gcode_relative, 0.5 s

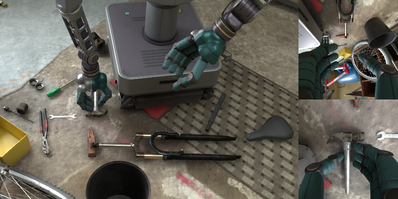R 230 -391 29, 0 2 -100, -9 -100 -2, 32, tips 0 -31 232, 37 29 234, 0 30 234, -37 29 234. L 536 -76 502, 2 -58 -81, 99 -11 11, 70, tips 0 50 232, 37 -48 235, 0 -48 235, -37 -47 234. Camera 1372 -420 1402, -62 18 -76, 20 98 7

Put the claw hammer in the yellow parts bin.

T1 G91 G1 X0.0 Y0.0 Z0.0 A0.0 B0.0 C0.0 S15.1
T1 M100 (thumb) 0.0 -0.4 0.3
T1 M100 (index) 0.0 -7.4 1.0
T1 M100 (middle) 0.0 -3.8 0.7
T1 M100 (ring) 0.0 -7.8 1.0
T2 G91 G1 X0.0 Y0.0 Z0.0 A0.0 B0.0 C0.0 S70.0
